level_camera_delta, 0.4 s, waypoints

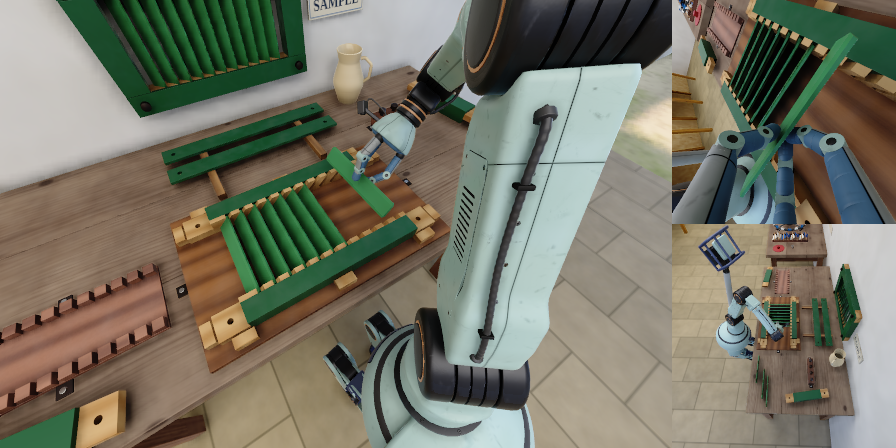R 56 413 407, -60 69 -41, 56 73 39, 4, tips 0 -13 146, 6 6 144, -7 6 144. Base. Head -37 56. Camera 517, 0 83 56, 100 0 0

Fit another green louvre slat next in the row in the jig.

R477538493494505500496t500513494i490491493m510492493 B500500500 E501500
